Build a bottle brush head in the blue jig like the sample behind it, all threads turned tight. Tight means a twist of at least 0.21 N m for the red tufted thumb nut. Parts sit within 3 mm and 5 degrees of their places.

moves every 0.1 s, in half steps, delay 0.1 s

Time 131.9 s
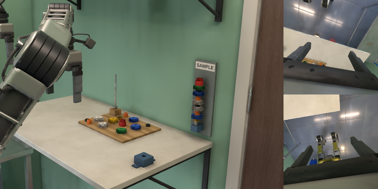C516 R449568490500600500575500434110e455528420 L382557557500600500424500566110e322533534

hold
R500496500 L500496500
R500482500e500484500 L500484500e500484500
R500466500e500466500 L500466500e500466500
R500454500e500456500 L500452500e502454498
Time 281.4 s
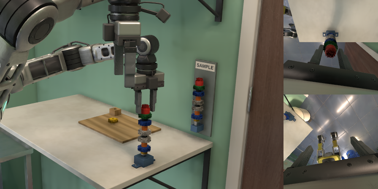C516 R492545449500600500524500403110e457505388 L506592535500600500581500559042e442553565

L500500500500478500500
L500500500500534500500
L500500500500580502500
L500500500500602502500e498496500
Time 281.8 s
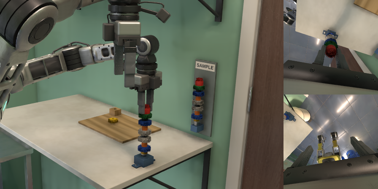C516 R492545449500600500524500403110e457505388 L506592535500600500569500572029e442554565

L498500500500606500500
L498500500500608500500
L500500500500608502500
L500500500500606502500
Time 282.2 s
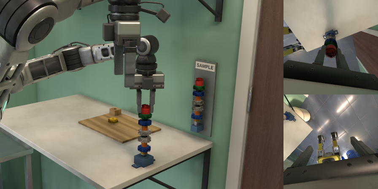C516 R492545449500600500524500403110e457505388 L506592535501600500600499505029e442554565

L500500500500606500500e500498500
L500500500500606500500
L500500500500600500500
L500500500500566500500
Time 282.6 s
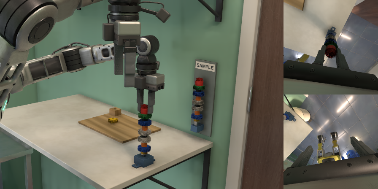C516 R492545449500600500524500403110e457505388 L506592535500600500575500434029e443554565

hold
L500500500500506500500
hold
L498500500500510500500
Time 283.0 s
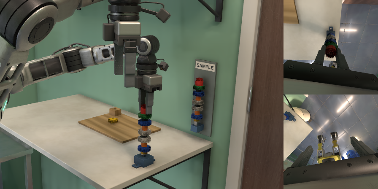C516 R492545449500600500524500403110e457505388 L506592535500600500554500416029e443555565

L498500500500548500500
L498500500500588500500
L500500500500606500500e500496500
L500500500500604500500
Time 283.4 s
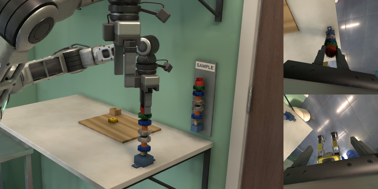C516 R492545449500600500524500403110e457505388 L506592535500600500525500403030e443556565

L500500500500568500500
L500500500500526500500
hold
L500500500500502500500
